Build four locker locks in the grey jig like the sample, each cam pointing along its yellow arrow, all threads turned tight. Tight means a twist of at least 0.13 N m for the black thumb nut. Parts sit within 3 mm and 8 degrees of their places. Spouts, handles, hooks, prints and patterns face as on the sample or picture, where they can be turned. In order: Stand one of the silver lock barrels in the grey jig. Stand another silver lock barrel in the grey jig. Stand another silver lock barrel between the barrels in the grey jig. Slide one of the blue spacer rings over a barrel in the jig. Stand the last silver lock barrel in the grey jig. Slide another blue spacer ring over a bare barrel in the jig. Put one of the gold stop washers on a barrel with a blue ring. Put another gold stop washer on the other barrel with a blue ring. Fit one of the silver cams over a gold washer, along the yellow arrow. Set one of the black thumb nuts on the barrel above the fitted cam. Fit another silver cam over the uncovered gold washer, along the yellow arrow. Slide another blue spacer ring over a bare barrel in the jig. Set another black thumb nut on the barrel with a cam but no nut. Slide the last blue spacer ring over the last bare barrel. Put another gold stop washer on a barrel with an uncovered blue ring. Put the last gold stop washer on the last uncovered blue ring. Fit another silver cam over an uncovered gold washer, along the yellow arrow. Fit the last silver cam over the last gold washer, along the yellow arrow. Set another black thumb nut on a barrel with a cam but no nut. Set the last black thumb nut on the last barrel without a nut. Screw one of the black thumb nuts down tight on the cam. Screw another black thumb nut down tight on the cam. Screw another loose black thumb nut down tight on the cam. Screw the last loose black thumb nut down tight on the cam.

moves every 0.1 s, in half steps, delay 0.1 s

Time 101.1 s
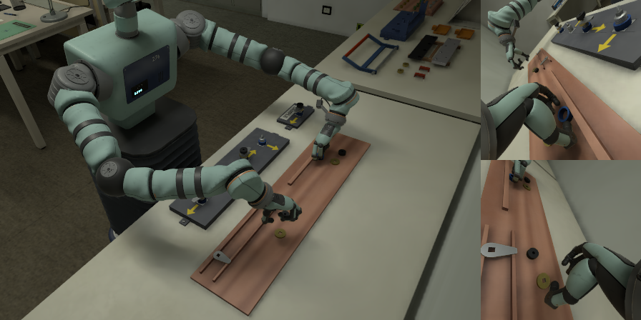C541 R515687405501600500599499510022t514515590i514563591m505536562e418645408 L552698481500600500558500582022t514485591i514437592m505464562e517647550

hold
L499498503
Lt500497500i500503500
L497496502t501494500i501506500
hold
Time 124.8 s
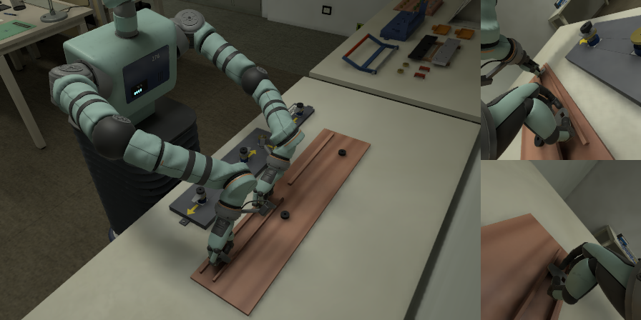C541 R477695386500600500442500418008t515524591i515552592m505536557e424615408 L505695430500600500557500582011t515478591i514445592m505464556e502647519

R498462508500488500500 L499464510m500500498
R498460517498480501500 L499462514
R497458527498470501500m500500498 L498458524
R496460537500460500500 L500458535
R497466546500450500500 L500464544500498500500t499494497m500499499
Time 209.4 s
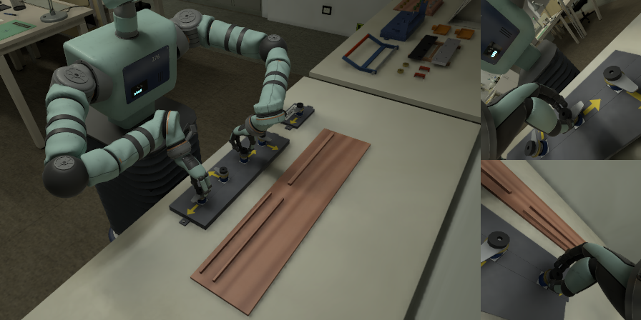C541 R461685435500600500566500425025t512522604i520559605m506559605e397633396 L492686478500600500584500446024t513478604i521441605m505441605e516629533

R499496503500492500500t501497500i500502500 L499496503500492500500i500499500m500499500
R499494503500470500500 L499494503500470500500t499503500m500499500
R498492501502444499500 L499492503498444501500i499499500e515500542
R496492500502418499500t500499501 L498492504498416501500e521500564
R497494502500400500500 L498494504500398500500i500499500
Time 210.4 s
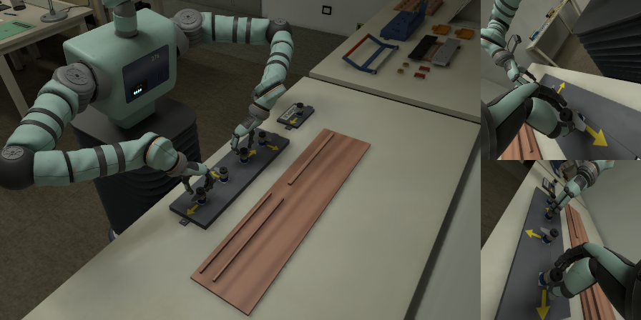C541 R460685435499600499585502552030t513518604i520561605m506561605e377623393 L492685479501600501567498575029t513481604i520439605m505440605e523624563

R500496500502404499500 L497496502498406501500
R501496502502406499500 L494496501498408501500t500501501e501500513
R501496502502406499500 L496496500498406501500
R501496502502402499500 L497496499499402498500e500540479
R499496503500396500500 L499496498499396498500
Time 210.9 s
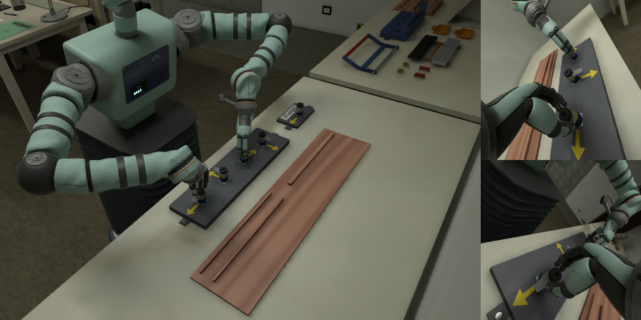C541 R461684434500600500510500599031t513518604i520561605m506561606e391629394 L491685479500600501483499598030t512482605i520439605m505440605e523625565

R499498503498392501500t500504500i500495500m500494499 L499498498499392498500t500494500i500504501m500504501
R501500502498392501500 L499500498499390498500
R500502500498404501500t500504500i500495500m500495500 L500500500501402497500i500504500m500505500e485490402
R498502501498426501500t500500501i500499500m499500500 L500500500501426497500t500496499i499502499m500502499
R497502502t500504499i499497499m500498499 L498500501t500499500i500502500m500502500
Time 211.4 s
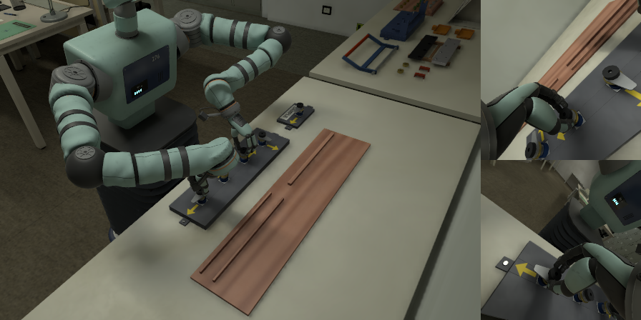C541 R461685435500600501428499569022t513521604i520557606m505556605e412630400 L491685478499600499411500546021t512477605i520444605m505444605e520626543

R498500501497514499500t501508498i499495499m500496499 L497498502501514497500i500501500
R497498502497558499500t501512496i499494498m500494498 L499498503502556499500t501497499m500502499
R497498502498588501500t501510497e440504477 L498500504501586502500t501492498i499503499m500504498
R497498502500604500500t501511497i499493498m500494498 L498500504500604500500
R498498501500610500500 L499498503499610498500t500495499m500503499
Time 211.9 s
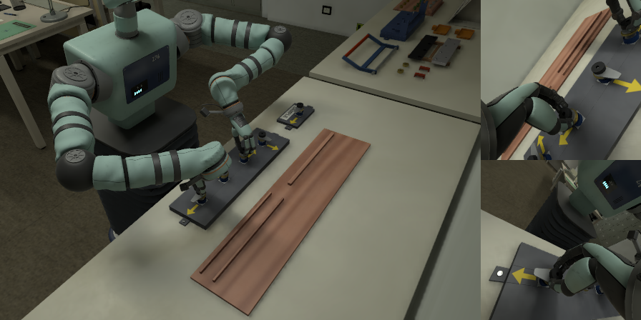C541 R461686435500600500475500597017t513524603i520555605m505555605e400630396 L491686478500600501449499586018t513475604i520444605m505445605e522629558

R497496499500608500500 L499498503500608500500e504472562
R496496500499602498500 L500500504499604503500
R497498502501600497500 L502500503499600503500
R498500501502598499500t502509498i499495499 L503498501498596501500
R498498501500596500500t502508498m499495498 L504498500498594501500
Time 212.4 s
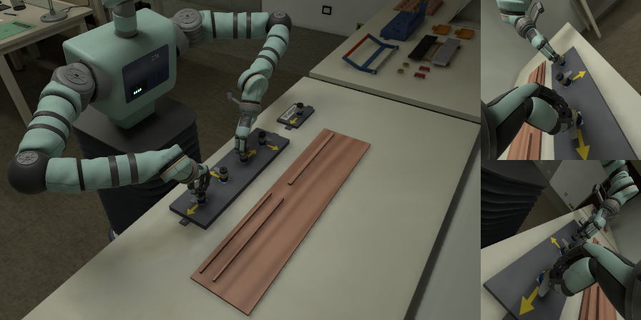C541 R460686435499600500566501575017t512524604i520554605m506554605e380626393 L491686479501600501543499590018t513475604i520444605m505445605e523622566

R498498504500596500500m499496499 L502498499499594503500t499496499m500502500
R497498506500598500500t501506499i499495499 L500498500499598503500
R497498506499602498500i499496499 L500498500500602500500
R499498503499608498500 L500498500500606500500t500497499
R501498502501610497500t501505499m501497499 L497498499500608500500i500502499
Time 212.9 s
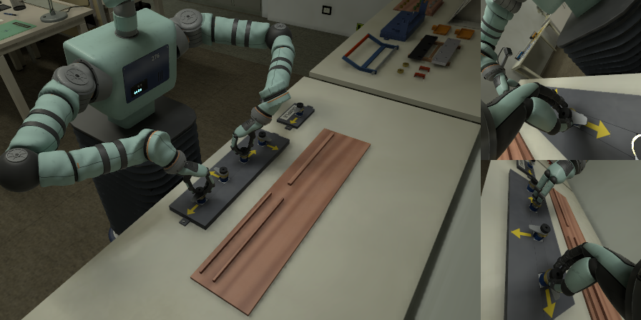C541 R460686435498600500599502490018t512524604i520554605m505554605e379627393 L492686478500600500599500517019t512475604i520444605m505444605e521629550

R500498504498608497500t501504499i500497499m500498499 L498498501500608500500t500498499
R500496504496592498500t500502500i500499500m500499500 L500498500501590497500t500498500i500501500m500501500
R500496504499568498500t500499500i500501500m499500500e573508513 L500498500501566497500t500499500i500499500m500499500
R500496504499538498500m500501500 L499496503501538497500t500501500i500498500m500498500
R500496504497514499500t500498500i500502500m500502500 Lt500502500i500498500m500497500
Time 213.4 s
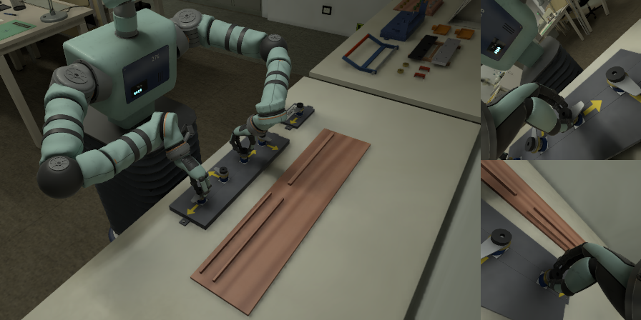C541 R461686435500600501567500426020t512523604i520556605m504555605e397632395 L492686478500600500585500447020t512476604i520443605m505443605e516629533

Rt500498500i500503500m500503500 Lt500503500i500497500m500497500
Rt500497500i500504500m500504500 L499498503500500500500t500504500i500497500m500496500
Lt500504500
R498498501500498500500t501497500i500502500 L499498503500498500500
R498496501500482500500m501501500 L499496503500480500500
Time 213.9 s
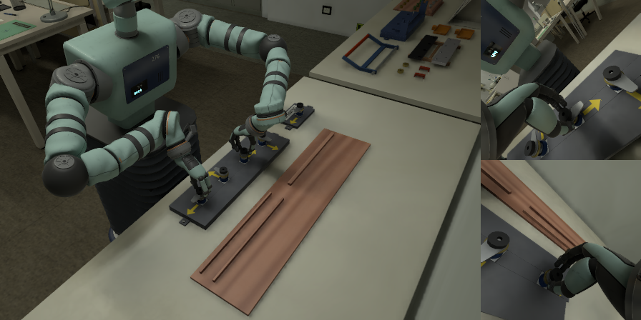C541 R461686435500600500567500426027t512519604i520560605m505560605e397632396 L492686478500600500585500447029t512481604i520440605m505439605e516629533

R498492504500458500500i500501500m501501500 L499492503500458500500t501501500e512496528
R498492504501430502500 L498492504500430500500
R497492502501406502500 L498492504499406498500
R496494500502394499500 L499494503500394500500
R497496499502392499500 L499496503498392501500t500501500
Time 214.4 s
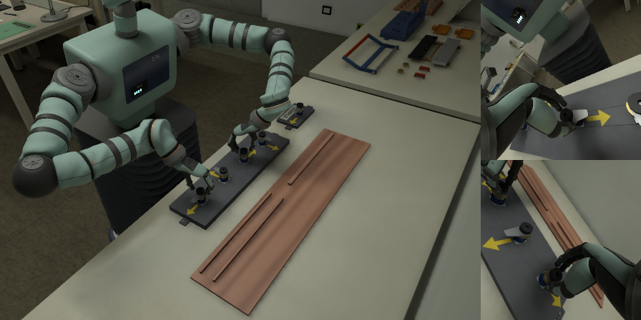C541 R460685435499600500599501487030t513518604i520561605m506560605e379628393 L492685478501600501599499515030t513482604i520439605m505439605e521628550

R500496500502394499500 L499498503498396501500e511482579
R502496499502400499500 L499498503498398501500
R502496496502406499500 L499498503500402500500
R502496499502408499500 L497498502500408500500
R501496502503408498500 L495496503498410501500
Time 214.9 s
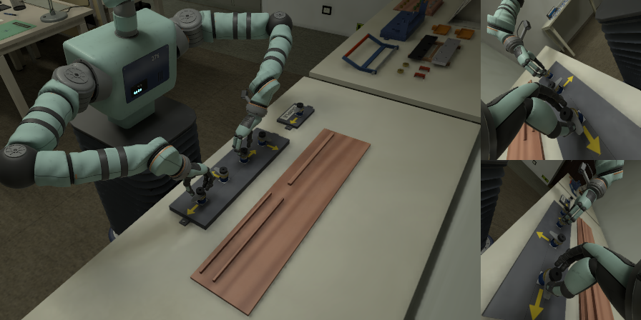C541 R460685435499600499569501573030t513518604i520561605m506561605e379623393 L492685478501600502545498589031t513482604i520439605m505439605e523619565

R498496501502406499500 L494496501498410501500e500526512
R499496503500404500500 L496496500499406498500
R502496503500400500500 L500498500499398498500
R501496502500394500500t500502500i500498500m500498500 L501496497497394499500t500498500i500501500m500503500
R498498501500392500500t500504500i500495500m500496500 L499498498499390498500t500496500i500504500m500505500
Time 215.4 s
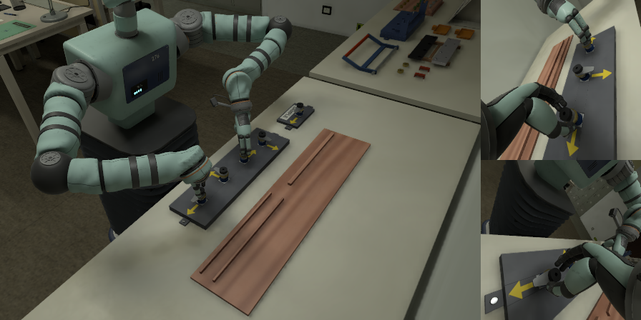C541 R461684435500600501482499598029t513518604i520560605m506560605e398630396 L491685478499600501455499590030t513482604i520440605m505439605e523626560

R498502501498394501500t500504500m500496500 L499500498501392497500m500505500
R500502500497412499500t500502500i500498500m500499500 L499500498501412497500t500496501i500504501m500504500
R501502502497438499500t500504500i500499500m500499500 L498502501501440497500t500499500i500499500m500501499
R498500504498486501500t500508498i499497499m500497499 L498500501501486497500t500494499i500502500m500504499
R497498502498534501500t501512497i499494498m500494498 L498498501501532497500t501490497i499504499m500505498
